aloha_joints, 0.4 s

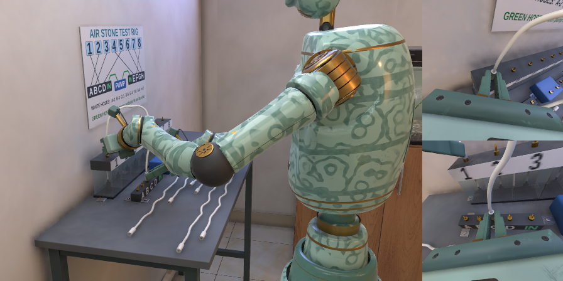R joints 43 6 -64 87 2 -72 83, 578 42 850, 86 18 -48, 21 -98 0, 10. L joints 59 32 -57 86 53 -40 26, 678 106 945, 74 -49 -46, -55 -83 0, 10. Torso joints 310. Base. Camera 125 1140 1304, 22 -94 -28, -97 -23 0
[1.034, 0.553, -0.996, 1.496, 0.925, -0.703, 0.456, 0.09, 0.747, 0.105, -1.126, 1.518, 0.034, -1.263, 1.448, 0.09, 0.310, 0.000, 0.000, 0.000]

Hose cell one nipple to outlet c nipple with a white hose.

[1.044, 0.552, -1.005, 1.493, 0.949, -0.728, 0.458, 0.00, 0.750, 0.102, -1.120, 1.511, 0.065, -1.272, 1.434, 0.00, 0.308, 0.000, 0.000, 0.000]
